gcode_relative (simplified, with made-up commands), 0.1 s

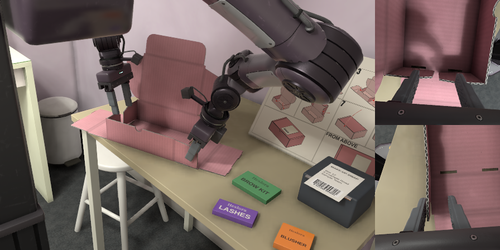R 349 -30 44, -10 37 -92, 90 43 7, 33. L 293 252 80, 10 -18 -98, -91 -42 -2, 57. Base. Camera -184 -638 551, 57 68 -47, 78 -62 5

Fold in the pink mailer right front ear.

T1 G91 G1 X10.4 Y12.7 Z0.0
T2 G91 G1 X0.0 Y0.0 Z0.0 A0.0 B0.0 C0.0 S59.1
